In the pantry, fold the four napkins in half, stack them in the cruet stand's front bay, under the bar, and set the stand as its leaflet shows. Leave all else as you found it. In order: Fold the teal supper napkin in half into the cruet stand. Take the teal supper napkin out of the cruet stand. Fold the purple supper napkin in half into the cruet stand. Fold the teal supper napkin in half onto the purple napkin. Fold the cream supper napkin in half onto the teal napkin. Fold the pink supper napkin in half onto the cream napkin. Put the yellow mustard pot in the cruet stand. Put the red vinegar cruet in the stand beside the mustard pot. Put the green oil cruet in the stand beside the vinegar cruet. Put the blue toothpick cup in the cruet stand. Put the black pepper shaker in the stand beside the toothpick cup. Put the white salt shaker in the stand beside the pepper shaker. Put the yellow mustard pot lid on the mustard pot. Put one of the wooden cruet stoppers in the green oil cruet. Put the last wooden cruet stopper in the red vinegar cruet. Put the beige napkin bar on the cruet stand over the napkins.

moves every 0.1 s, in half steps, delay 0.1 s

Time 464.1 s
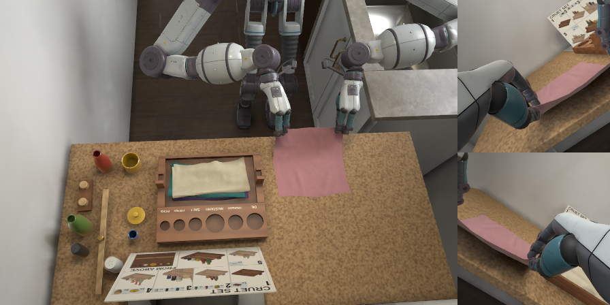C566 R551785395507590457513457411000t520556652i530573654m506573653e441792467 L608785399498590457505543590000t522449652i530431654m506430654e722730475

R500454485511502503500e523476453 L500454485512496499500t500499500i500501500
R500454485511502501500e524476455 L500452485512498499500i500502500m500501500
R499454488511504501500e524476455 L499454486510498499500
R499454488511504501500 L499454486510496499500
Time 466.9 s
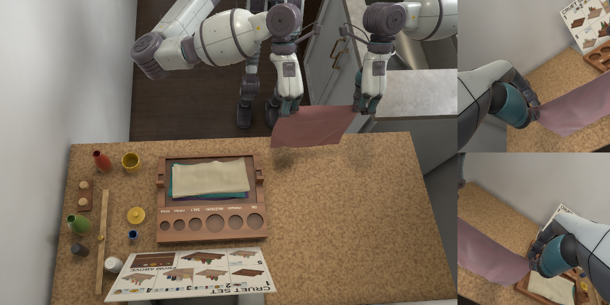C566 R547734386501599490506490401000t520556652i530572654m506573653e446738434 L604734390500600490494510599000t521449652i530431654m506432654e710697462

hold
hold
hold
hold
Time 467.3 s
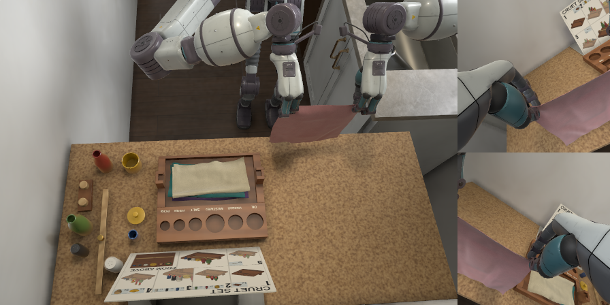C566 R547734387501599490506490401000t520556652i530572654m506573653e446738434 L604734390500600490494510599000t521449652i530431654m506432654e710697462

hold
hold
hold
hold
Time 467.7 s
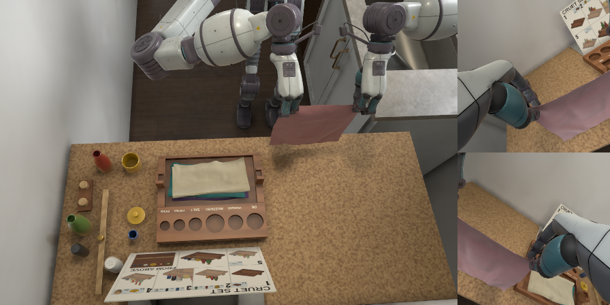C566 R547734387501599490506490401000t520556652i530572654m506573653e446738434 L604734390500600490494510599000t521449652i530431654m506432654e710697462

hold
hold
hold
hold
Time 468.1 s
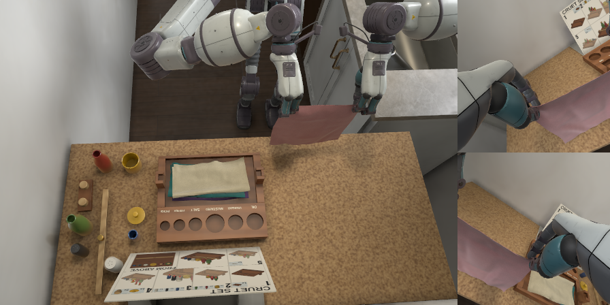C566 R547734387501599490506490401000t520556651i530572654m506573653e446738434 L604734390500600490494510599000t521449652i530431654m506432654e710697462

hold
hold
hold
hold
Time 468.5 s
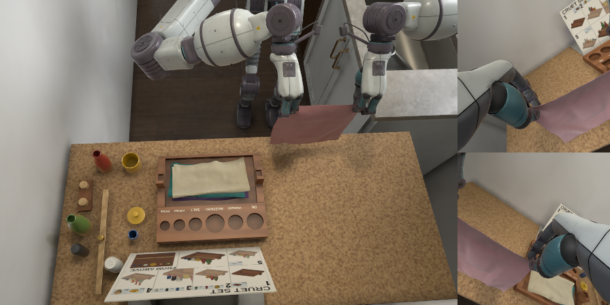C566 R547734387501599490506490401000t520556651i530572654m506573653e446738434 L604734390500600490494510599000t521449652i530431654m506432654e710697462

hold
hold
hold
hold
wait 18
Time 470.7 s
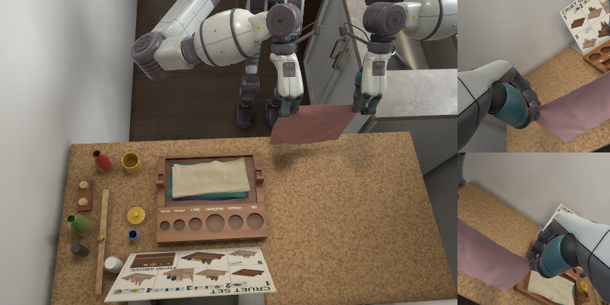C566 R547734387501599490506490401000t520556651i530573655m506573653e446738434 L604734390500600490494510599000t521449652i530431654m506432654e710697462

hold
hold
hold
hold
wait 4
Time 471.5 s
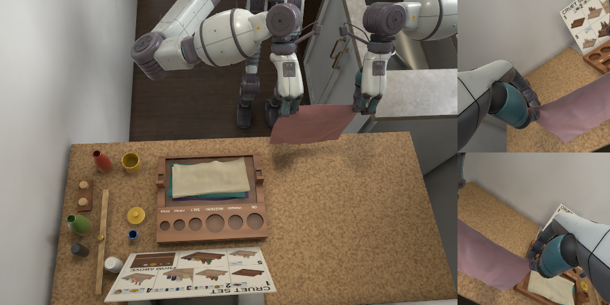C566 R547734387501599490506490401000t520556651i530573655m506573653e446738434 L604734390500600490494510599000t521449652i530431654m506432654e710697462

hold
hold
hold
hold
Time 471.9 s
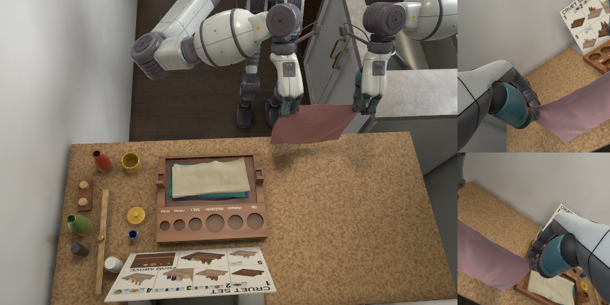C566 R547734387501599490506490401000t520556651i530573655m506573653e446738434 L604734390500600490494510599000t521449652i530431654m506432654e710697462

hold
hold
hold
hold
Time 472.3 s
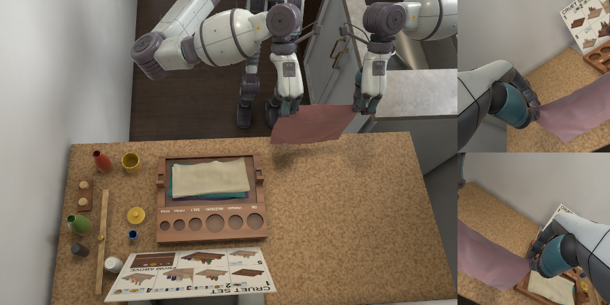C566 R547734387501599490506490401000t520556651i530573655m506573653e446738434 L604734390500600490494510599000t521449652i530431654m506432654e710697462

hold
hold
hold
hold
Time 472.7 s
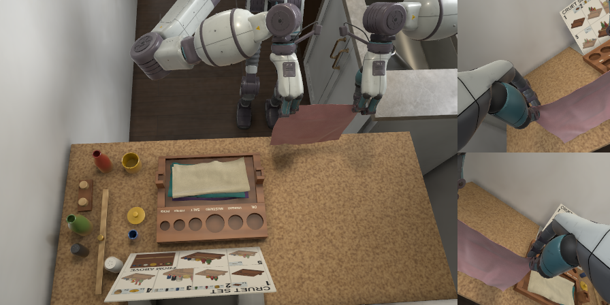C566 R547734387501599490506490401000t520556651i530573655m506573653e446738434 L604734390500600490494510599000t521449652i530431654m506432654e710697462

hold
hold
hold
hold
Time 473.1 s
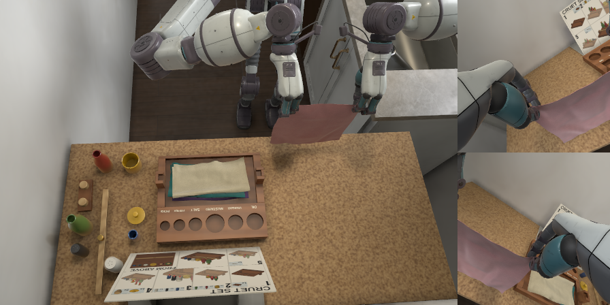C566 R547734387501599490506490401000t520556651i530573655m506573653e446738434 L604734390500600490494510599000t521449652i530431654m506432654e710697462

hold
hold
hold
hold
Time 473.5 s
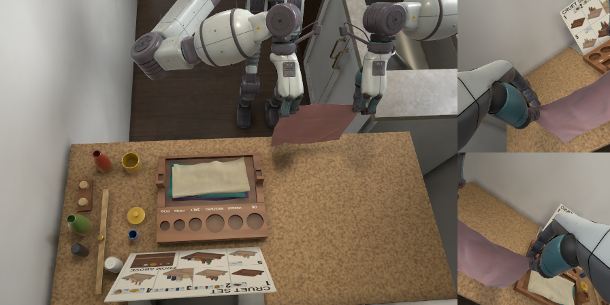C566 R547734387501599490506490401000t520556651i530573655m506573653e446738434 L604734390500600490494510599000t521449652i530431654m506432654e710697462

hold
hold
hold
hold
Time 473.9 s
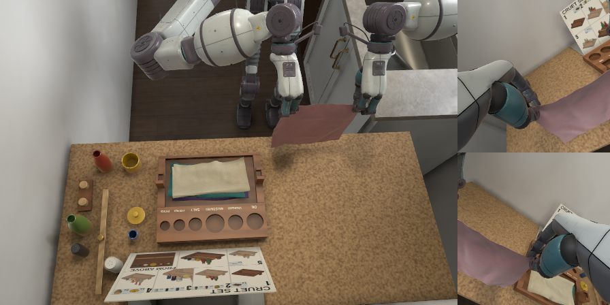C566 R547734387501599490506490401000t520556651i530573655m506573653e446738434 L604734390500600490494510599000t521449652i530431654m506432654e710697462

hold
hold
hold
hold
